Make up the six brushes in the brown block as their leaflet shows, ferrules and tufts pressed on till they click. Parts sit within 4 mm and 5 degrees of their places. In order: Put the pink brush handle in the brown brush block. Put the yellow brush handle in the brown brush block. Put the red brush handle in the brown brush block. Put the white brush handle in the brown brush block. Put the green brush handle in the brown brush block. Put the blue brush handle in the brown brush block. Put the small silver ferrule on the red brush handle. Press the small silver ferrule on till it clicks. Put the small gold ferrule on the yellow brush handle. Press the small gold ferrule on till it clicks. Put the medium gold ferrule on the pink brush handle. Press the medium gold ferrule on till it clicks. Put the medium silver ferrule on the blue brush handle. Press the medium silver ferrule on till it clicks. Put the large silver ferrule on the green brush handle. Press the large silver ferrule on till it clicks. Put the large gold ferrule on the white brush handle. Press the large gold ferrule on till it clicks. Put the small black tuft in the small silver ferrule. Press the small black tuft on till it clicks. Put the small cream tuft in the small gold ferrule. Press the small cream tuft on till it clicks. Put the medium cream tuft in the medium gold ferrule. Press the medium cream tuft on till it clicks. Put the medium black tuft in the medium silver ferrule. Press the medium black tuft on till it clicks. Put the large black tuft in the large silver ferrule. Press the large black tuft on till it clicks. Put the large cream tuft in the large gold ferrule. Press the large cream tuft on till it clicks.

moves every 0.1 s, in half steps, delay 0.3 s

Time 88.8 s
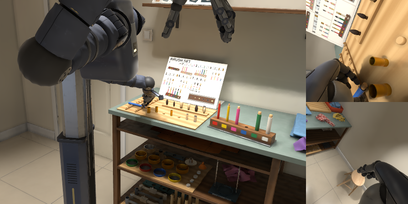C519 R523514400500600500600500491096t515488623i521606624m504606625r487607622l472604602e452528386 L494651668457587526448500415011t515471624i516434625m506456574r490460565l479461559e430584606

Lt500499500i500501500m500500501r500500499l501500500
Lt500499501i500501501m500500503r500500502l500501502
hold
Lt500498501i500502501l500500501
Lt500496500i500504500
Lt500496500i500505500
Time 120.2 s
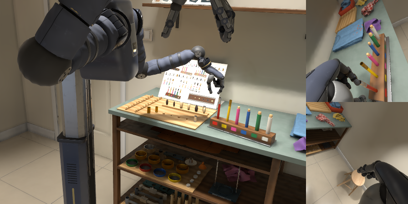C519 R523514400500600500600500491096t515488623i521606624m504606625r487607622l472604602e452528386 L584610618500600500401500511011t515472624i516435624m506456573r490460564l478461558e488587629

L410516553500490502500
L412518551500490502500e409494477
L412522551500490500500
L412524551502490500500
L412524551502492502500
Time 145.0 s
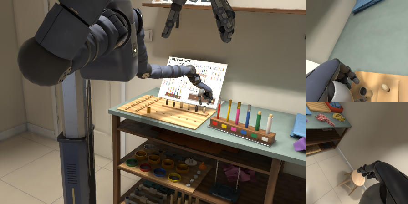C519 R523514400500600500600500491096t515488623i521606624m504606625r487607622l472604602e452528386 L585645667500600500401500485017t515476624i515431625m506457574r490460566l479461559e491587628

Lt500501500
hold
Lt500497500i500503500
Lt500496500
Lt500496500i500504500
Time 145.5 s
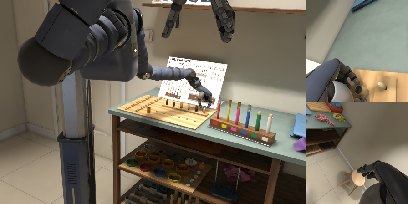C519 R523514400500600500600500491096t515488623i521606624m504606625r487607622l472604602e452528386 L585649667500600500401500485015t515475624i515432625m506457574r490460566l479461560e492588627

Lt500496500i500504500
Lt500497500i500504500
Lt499497500i500504500
Lt500498499i500502499r500500499l500500499
Lt501495498i501505498m500500497r500500497l500500497
L500498500
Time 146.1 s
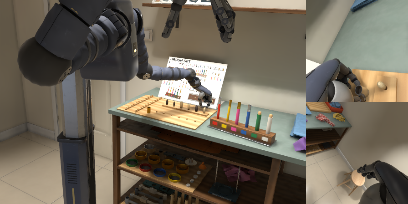C519 R523514400500600500600500491096t515488623i521606624m504606625r487607622l472604602e452528386 L585649667500600500401500485008t515470624i515437625m506457574r490460566l479461560e492588627

L500488500t501495499m500500497r500500497l501500497
L500476500t500495499m500500497r500500497
L500458500m500500497r500500497l501499498
L500446500m500500497r500499498l500499498
L498462502
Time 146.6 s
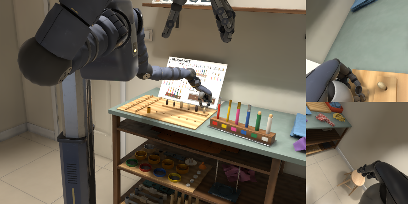C519 R523514400500600500600500491096t515488623i521606624m504606625r487607622l472604602e452528386 L585648667500600500401500485007t515469624i516438625m507457572r490460563l479461557e492588627

Lm500499498r500499499
L500500500
hold
L504498496
L513480478
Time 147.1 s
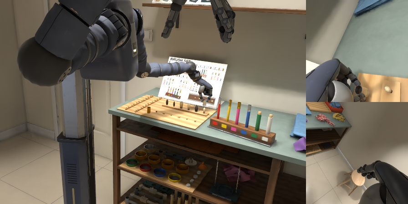C519 R523514400500600500600500491096t515488623i521606624m504606625r487607622l472604602e452528386 L585638667500600500401500484007t515469624i516438625m507456568r490459560l479460554e490586630

L526460455500502500500e512506488
L540452435500504500500
L549456420500506500500
L553460412500508500500
L553460412500510500500t501495499r499499499l500500499
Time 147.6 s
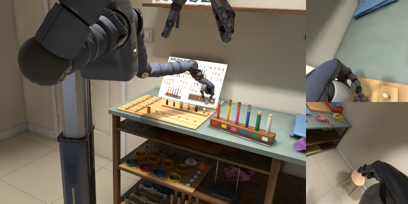C519 R523514400500600500600500491096t515488623i521606624m504606625r487607622l472604602e452528386 L588634662500600500401500485007t515469624i516438625m507455567r491459560l479460554e491587628

L551460412500510500500
L551462412500510500500
L553462412500510500500
L555464410498512500500
L555464410498512500500
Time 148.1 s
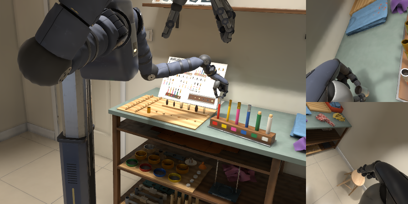C519 R523514400500600500600500491096t515488623i521606624m504606625r487607622l472604602e452528386 L602623639500600501400500493007t515469624i516438625m507455567r490458559l478460553e501588623

L553466410500512500500
L553468410500510498500
L553470410500510498500
L553472408500510500500
L553476410500510500500
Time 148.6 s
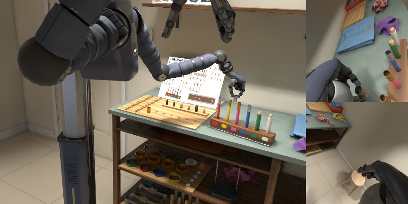C519 R523514400500600500600500491096t515488623i521606624m504606625r487607622l472604602e452528386 L616613615500600500400500503007t515469624i516438625m507455567r490458559l478460553e516586615

L551486414500508498500
L545496424500506498500
L532512445500504500500
L521524467
L510520486
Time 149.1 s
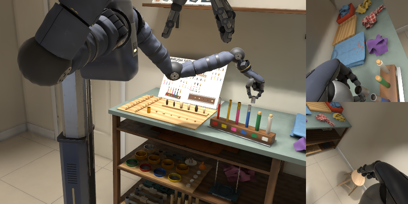C519 R523514400500600500600500491096t515488623i521606624m504606625r487607622l472604602e452528386 L631607590501600501401501512007t515469624i516438625m507455567r490458559l478460553e531581602

L502506496
hold
hold
L500512502
L498522502
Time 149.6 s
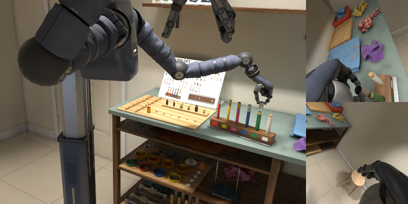C519 R523514400500600500600500491096t515488623i521606624m504606625r487607622l472604602e452528386 L636610582500600501401500514007t515469624i516438625m507455567r490458559l478460553e535579596

L498522502
L500516502
L500514500
L500512500
L500514500502500500500
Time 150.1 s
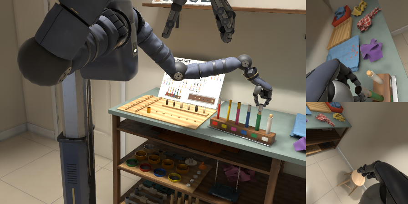C519 R523514400500600500600500491096t515488623i521606624m504606625r487607622l472604602e452528386 L636614582501600501401501514007t515469624i516438625m507455567r490458559l478460553e534580596

L500514500
L500510500
Lt502495499
hold
hold
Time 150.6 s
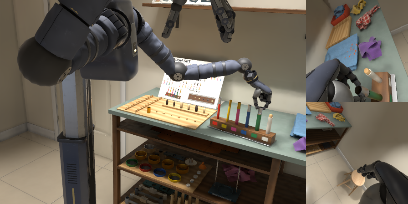C519 R523514400500600500600500491096t515488623i521606624m504606625r487607622l472604602e452528386 L636617582501600501401500514007t515469624i516438625m507455567r490458559l478460553e534580595

L498502500t500497500i500502500
Lt499500500i500501500
L498502500498500498500t499502500i500499500
L496504498t499503500i500497500
L494506498500500496500t500504500i500496500
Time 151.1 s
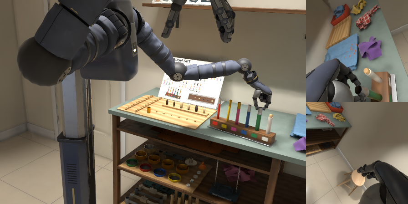C519 R523514400500600500600500491096t515488623i521606624m504606625r487607622l472604602e452528386 L636618582501600501401501514007t516469624i516438625m507455567r490458559l478460553e534580595

L492508496500500496500t500508500i500492500m500500502r500500502l500500502
L490510494498500496500t500513500i500488500l500500503
L490510494498500494500i500489500m500500502l500500503
L490512494498500494500m500501505r500500502
L488514496498500494500r500500502l500500502
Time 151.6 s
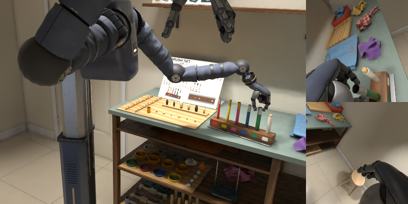C519 R523514400500600500600500491096t515488623i521606624m504606625r487607622l472604602e452528386 L635619581503600501401503514015t515474624i516432625m507455567r490458559l478460554e531583596

L492514496m499501504r500500502
L498512500t500501500r500500502
L500514500m500500501l501500501
L498520500
L496530500i499500500r500501501
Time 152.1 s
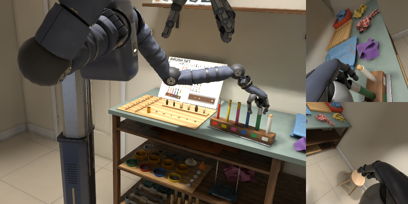C519 R523514400500600500600500491096t515488623i521606624m504606625r487607622l472604602e452528386 L632622580508600499401508514031t515485624i516421625m506457573r490458563l478460558e527587596

L496540502l500501501
L496542502m500499503r500501501
Lr500501501
Lm500499504
Ll501500500
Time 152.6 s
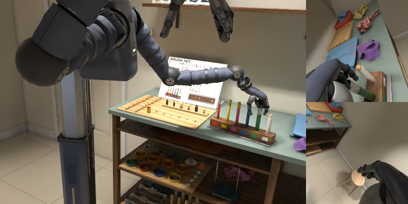C519 R522514400500600500600500491096t515488623i521606624m504606625r487607622l472604602e452528386 L633624580511599499402511514031t515485624i515421625m506457571r490459565l478460559e526587596

Lm499500506
L492536502
L494522502m499501507
L496508504m500500506
L500498504m500500506
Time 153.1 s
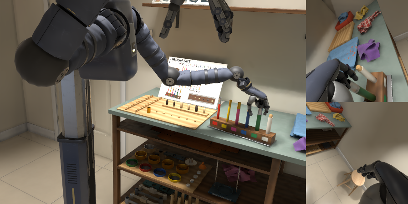C519 R522514400500600500600500491096t515488623i521606624m504606625r487607622l472604602e452528386 L633624580512599499402512514032t515485624i515421625m506456571r490460566l479461559e526587596

L502488502
L502478502500500510500
L504466504503500516500
L508450504500500512500m500500497
L504438506500500506500t500496500i500504500m500500496
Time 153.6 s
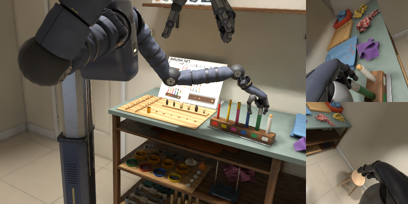C519 R523514400500600500600500491096t515488623i521606624m504606625r487607622l472604602e452528386 L632623580508600499401508514031t515485624i515421625m506457577r490460566l479461559e526587596

L479440517t500495500i500505500
L447450530t500495500
L423470545500498500500t500496500i500505500e445532538
L412486551500496500500t500496500
L406500553500496502500t500499500i500502500
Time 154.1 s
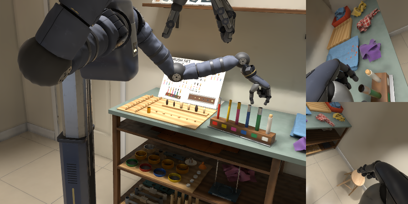C519 R523514400500600500600500491096t515488623i521606624m504606625r487607622l472604602e452528386 L632609582500600500401500514027t515483624i515424625m506457575r490460566l479461559e532582598

L406506553500496502500t500495499i501505499m500500498r500500498l500500498
L408508553500494502500t500499500i500501500m500499500r501500500l500500501
L406510553498494502500t500495499i500505499m500500499r500500499l500500499
L406512553498494500500t499500500i500499500m500500501r500500501l500500501
L406514553500494500500t500496500i500504500m500500499r500500499l500500499
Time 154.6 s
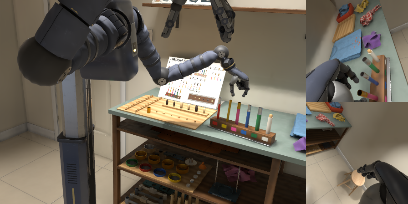C519 R523514400500600500600500491096t515488623i521606624m504606625r487607622l472604602e452528386 L606605596501600500400501510018t515476624i516430625m506457573r490460565l479461558e508592612

L408516551500494502500t500502501i500498501m500500501r500500501l500500501e405508521
L408516551500494502500e404504513
L408516551500494502500e400500509
L408518553500494502500
L408518553500494502500
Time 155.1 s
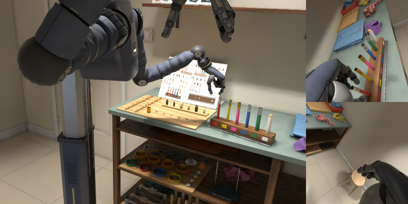C519 R523514400500600500600500491096t515488623i521606624m504606625r487607622l472604602e452528386 L583608609501600500400501504015t515474624i516432625m506457573r490460565l478461559e487594618

L408520551500494500500
L410520551500492500500
L410520551500492502500
L410522551502494502500
L410524551500494500500e417476469
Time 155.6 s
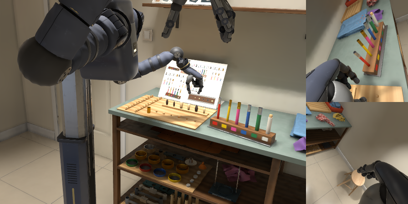C519 R523514400500600500600500491096t515488623i521606624m504606625r487607622l472604602e452528386 L558613623501600499400501499018t515476625i516430626m506457574r490460566l478461560e459592618

L412526551500494500500e425474465
L412528551500494500500e431470466
L412532549500494502500
L412536549500494502500
L416540549500494500500
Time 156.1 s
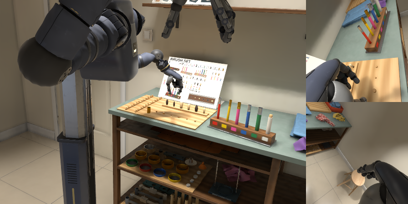C519 R523514400500600500600500491096t515488623i521606624m504606625r487607622l472604602e452528386 L533619637501600500400501492018t515476625i516430626m506457574r490460566l478461560e435586611

L420546547500494500500
L429554538
L443558530502496500500
L465554519
L484546509
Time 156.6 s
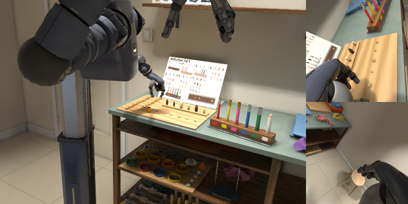C519 R523514400500600500600500491096t515488623i521606624m504606625r487607622l472604602e452528386 L510629650500600499401500487018t515476625i516429626m506457574r490460566l478461560e421578603

L494528504500500502500
hold
hold
hold
L500512500t500496499i500503499
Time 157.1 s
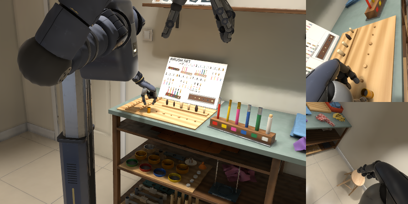C519 R523514400500600500600500491096t515488623i521606624m504606625r487607622l472604602e452528386 L501642655500600500401500485018t515476625i516429626m506457574r490460566l478461560e420578601

L500524500t500493499i500506499m500500498r500499498l501500498
L500528500t500498500i500502500m500499500r499500500l501500500e512514492
L500524500t500496499i500504499m500500499r500500498l500500499
L500518500t500503501i500499501m500500502r500500501l500500501
L500510500i499499501
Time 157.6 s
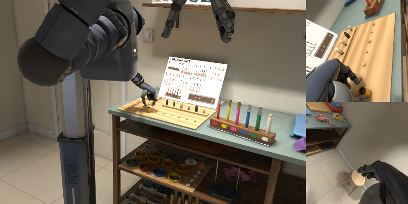C519 R523514400500600500600500491096t515488623i521606624m504606625r487607622l472604602e452528386 L501645655500600500401500485012t515472624i516433625m506457573r490459565l479461559e421579601

L500504500
Lt500501500
Lt500494500i500506500
Li501507500
Lt500494500i501508500
hold
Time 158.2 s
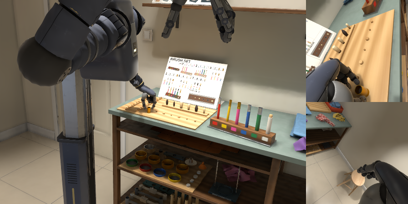C519 R523514400500600500600500491096t515488623i521606624m504606625r487607622l472604602e452528386 L501649655500600500401500485015t515474625i515432626m506457574r490460566l479461560e423581600

Lt500495498i500506498m500500499l500500499
Lt501493497i501507497m500500497r500500497l500500497
Lt501491498i501508498l501500497
L500490500i501508498m500500497r500500497
L500474500m500500497r500500497l501499498
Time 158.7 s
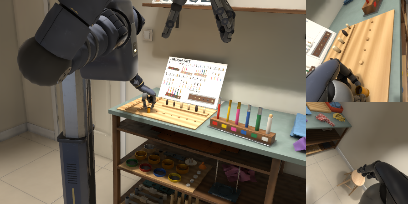C519 R523514400500600500600500491096t515488623i521606624m504606625r487607622l472604602e452528386 L501649655500600500401500485007t515470625i515438626m506457574r490460566l479461559e423581600

L498456500m500500497l500499498
L500448500
L500464500m500500497r500499498l500499498
hold
hold
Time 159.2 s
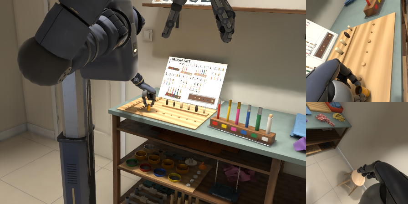C519 R523514400500600500600500491096t515488623i521606624m504606625r487607622l472604602e452528386 L501643655500600500401500485007t515469625i515439626m506456570r490460561l479460555e421579600

hold
hold
L518474489
L539452479
L561448466500502500500
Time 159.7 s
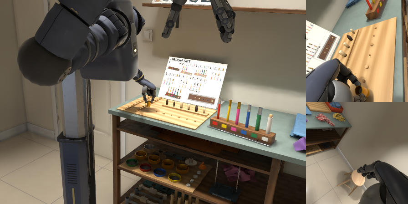C519 R523514400500600500600500491096t515488623i521606624m504606625r487607622l472604602e452528386 L501639655500600500401500485007t515469625i515439626m506456567r490459559l479459553e420577601

L579456455498504500500
L588464451500504500500e543532521
L588468451500504500500e553538518
L590470451500504500500
L590474449500506500500
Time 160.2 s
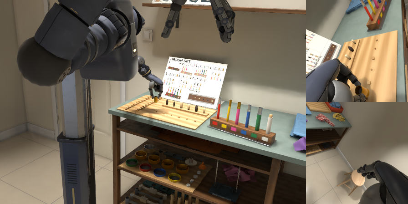C519 R523514400500600500600500491096t515488623i521606624m504606625r487607622l472604602e452528386 L513629648500600500401500486007t515469625i515439626m506456567r490459559l479459553e423579604

L590476449500506498500
L590476449500506498500
L592478449500506500500
L592480449500506500500
L592480449498506500500
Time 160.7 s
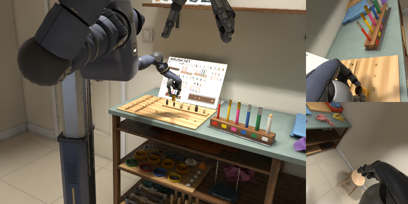C519 R523514400500600500600500491096t515488623i521606624m504606625r487607622l472604602e452528386 L537621634500600500400500491007t515469625i515439626m506456567r490459559l479459553e439588610

L590480449498506500500e598522507
L590480449500506498500
L592480447500506498500
L592482447500508500500
L592482449500508500500
